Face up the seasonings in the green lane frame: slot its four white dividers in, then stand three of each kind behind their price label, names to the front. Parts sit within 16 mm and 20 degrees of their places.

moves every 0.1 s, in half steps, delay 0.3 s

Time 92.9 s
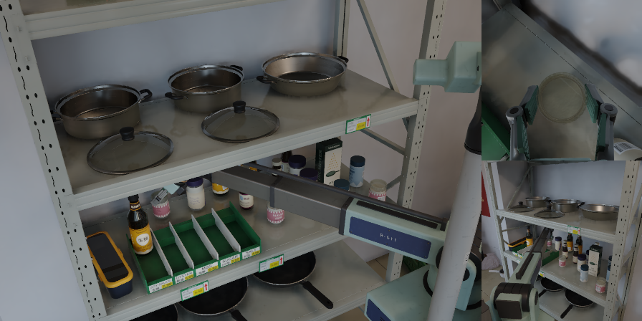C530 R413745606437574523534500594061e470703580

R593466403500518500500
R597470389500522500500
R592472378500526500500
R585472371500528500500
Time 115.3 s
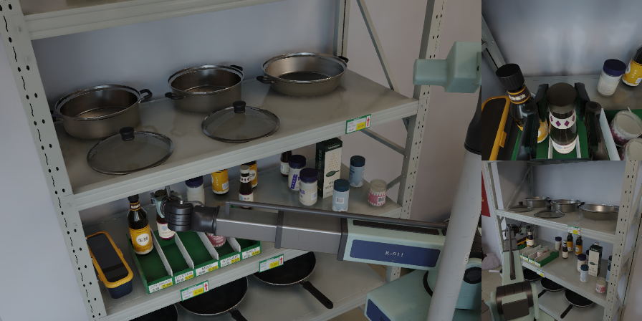C530 R426709554459528587591500543035e474695501

R501516503
R498534506
R499550509
R496556509
R497554508
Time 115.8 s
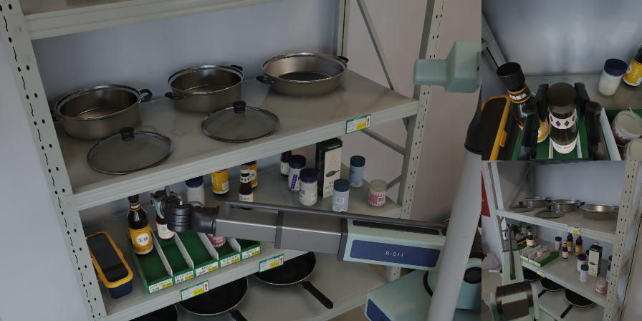C530 R426712555459528587590499543035e474697502

R498548506
R500540504
R501534503
R501528503
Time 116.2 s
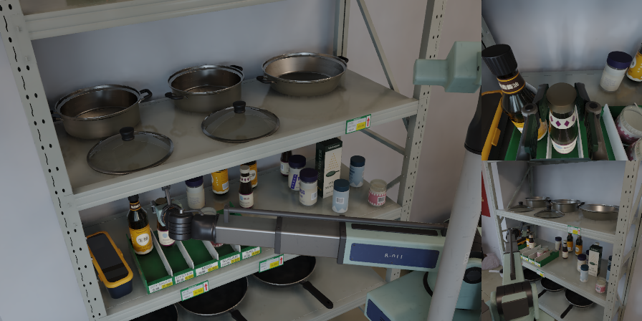C530 R425719556459528587590500543035e473704503

R501522503
hold
R500508500
hold
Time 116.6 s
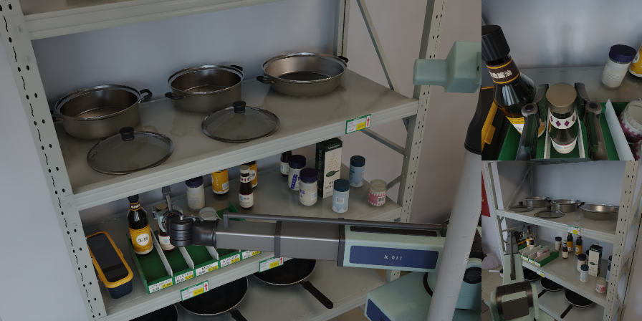C530 R425724556459528587590500543035e473709503

hold
R500502500
hold
R500498500
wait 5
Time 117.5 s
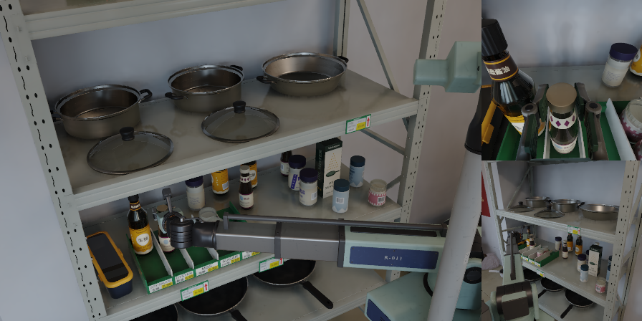C530 R425725557459528587590499543035e473709503

hold
hold
R500498500500500500511
R500500500
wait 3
R505496489
R513486473
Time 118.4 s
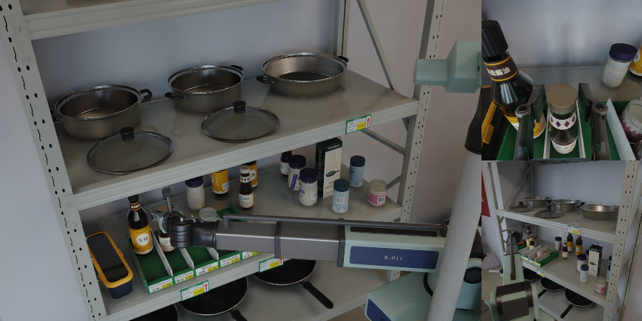C530 R425725556459528587590499543046e473709503

R524476456
R533468445
R550472451498508499500
R572480470496516500506
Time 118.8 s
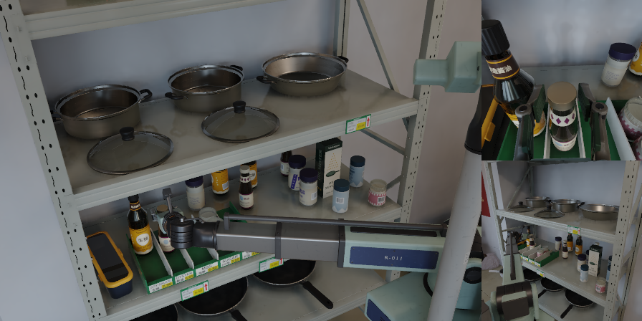C530 R427723553459528587590499543046e475708501

R598492496494526498500
R620502520492536497513
R633506545492542497500
R634508565492544497508
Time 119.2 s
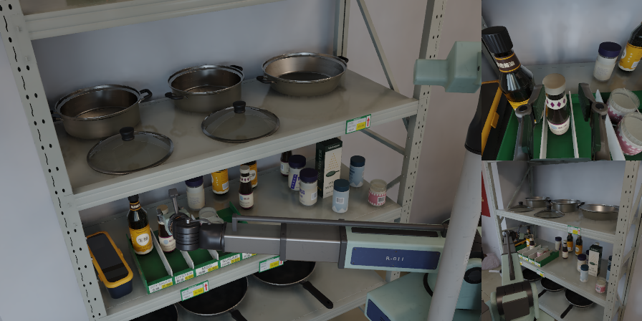C530 R436720548464529589593500537050e481704495

R631510577491544499500
R631510584491546499508
R631510584491546499500
R631510584491546499507
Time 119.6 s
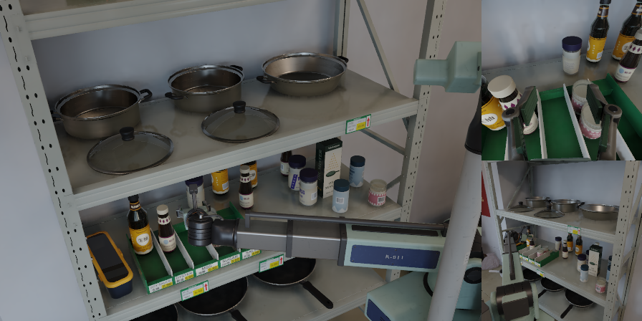C530 R458721558487534593599500514070e489703499

R631510581490546501500
R631510581490546501506
R631510581490546501500
R631512581490546501500
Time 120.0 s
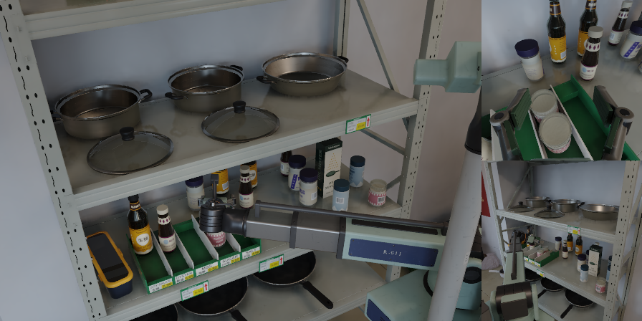C530 R476723569506538592600500493082e496702510

R631512581492546502500
R631512581491546504500
R631510581491546504500
R631510581491546504500
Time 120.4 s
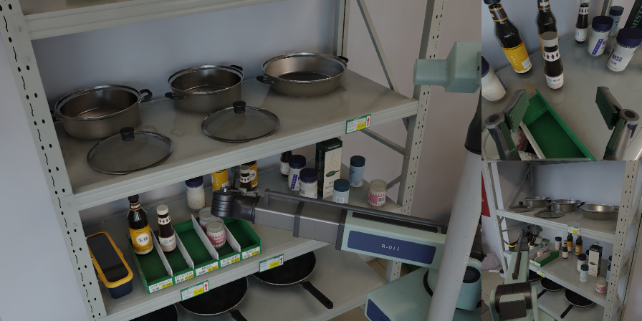C530 R495724581527543586595500470089e503702524

R631510581492546505500
R631510581492544505500
R627510579494544506500
R624510577494542506500
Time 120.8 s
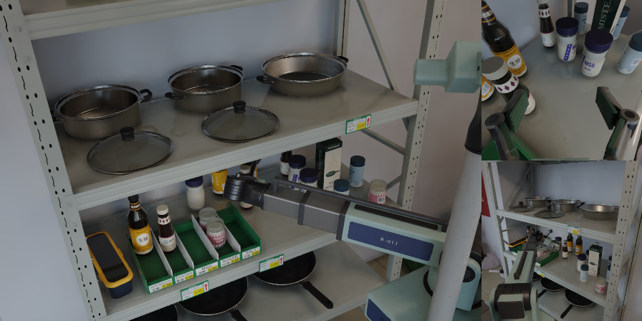C530 R515726594546547575585500448089e511701540

R609510567495538504500
R590508555495532504500
R563506538496522502500
hold
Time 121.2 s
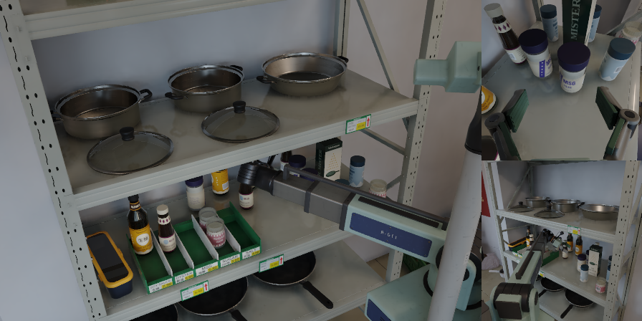C530 R536728607561551560570500429089e521700556

R515500510
hold
hold
hold
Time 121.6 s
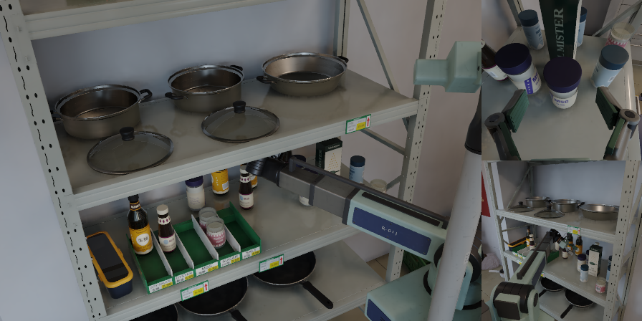C530 R542728610565553555565500424089e525700563

R515510510
R528520520
R540530530
R544534535
R542534534
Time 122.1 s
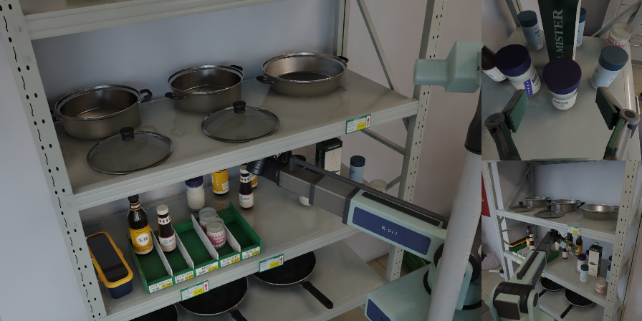C530 R543729611565553555565500424089e526701565

R539530532
R532526525
R525522521500500500489
R517514514
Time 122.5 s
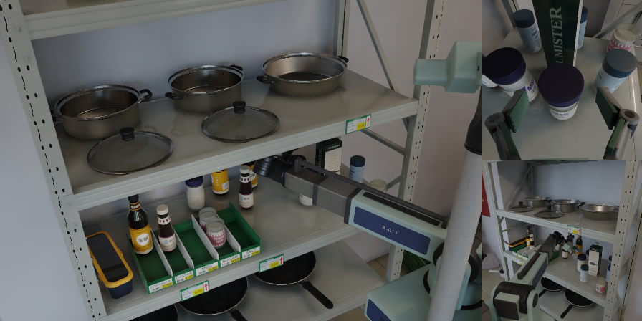C530 R549734616565553555565500424089e532705569

R511508509
hold
hold
hold
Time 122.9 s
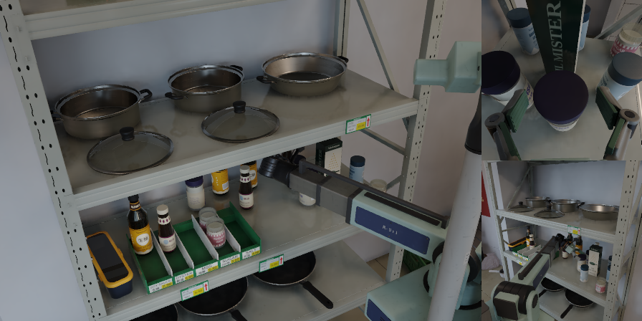C530 R553737619565553555565500424078e535707571

R500500500500500500460
R500500500500500500460
R500502500500500500460
R500502500500500500490
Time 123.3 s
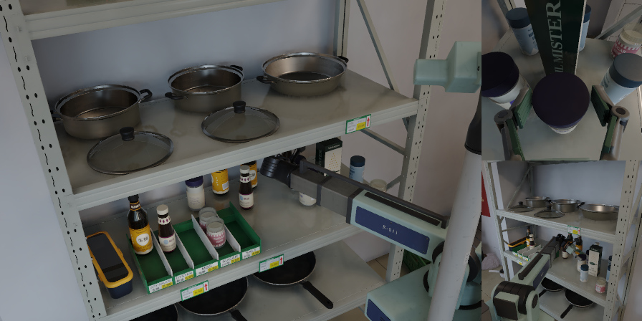C530 R553737620565553555565500424068e535707571

R500502500500500500490
R500502500500500500490
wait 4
R500482500
R498466496
R484454488500494500500
R466454471500484500500
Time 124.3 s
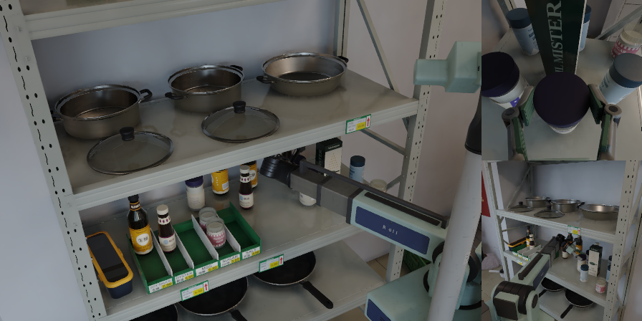C530 R553737619565553555565500424068e535707571

R439460451500472500500
R416464432502460501500
R398466418502452501500
R389470410500448500500
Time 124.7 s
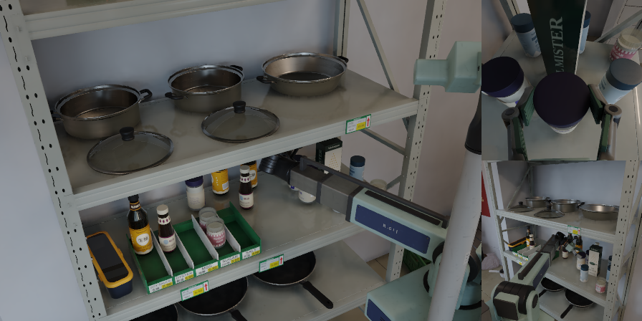C530 R549731616561553559569500428068e533702566

R384468407500446500500
R383468404500446500500
R383468401500446500500
R383468401500446500500
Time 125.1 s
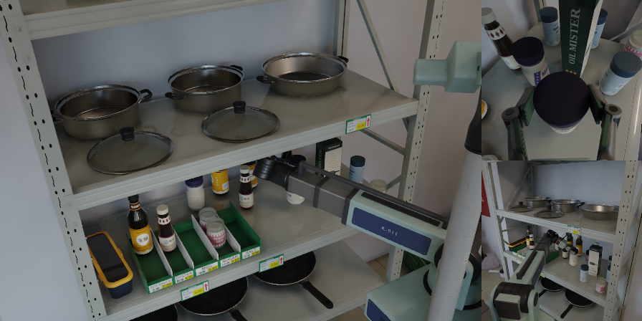C530 R536726605547553571583500445068e529698549

R382468398500446500500
R382466396500446500500
R381466393500446500500
R383462390500446500500
